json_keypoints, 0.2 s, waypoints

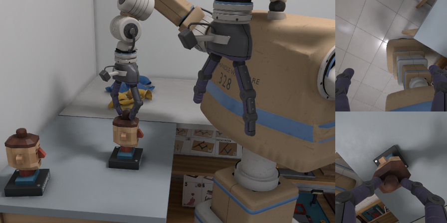R 322 -225 944, 0 0 -100, 37 -93 0, 33, tips 0 -25 146, 0 25 147. L 298 178 1098, 0 0 -100, 0 -100 0, 126, tips 0 75 146, 0 -74 147. Base. Camera 623 589 1299, -44 -82 -37, -89 46 4
{"right": {"points": [321.1, -225.1, 1063.9, 311.7, -200.7, 943.8, 331.3, -250.0, 944.0], "thumb": [0.0, -25.0, 145.9], "index": [0.0, 24.7, 146.7]}, "left": {"points": [298.0, 178.3, 1218.2, 297.8, 105.2, 1098.3, 297.7, 251.3, 1098.2], "thumb": [0.0, 74.5, 146.0], "index": [0.0, -74.0, 146.6]}, "base": [0.0, 0.0, 0.000]}

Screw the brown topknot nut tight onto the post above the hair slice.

{"right": {"points": [321.3, -225.1, 1064.3, 301.3, -208.8, 944.3, 341.6, -241.2, 944.4], "thumb": [0.0, -22.4, 145.9], "index": [0.0, 22.2, 146.7]}, "left": {"points": [297.7, 178.7, 1218.3, 297.7, 105.6, 1098.4, 297.5, 251.7, 1098.2]}}
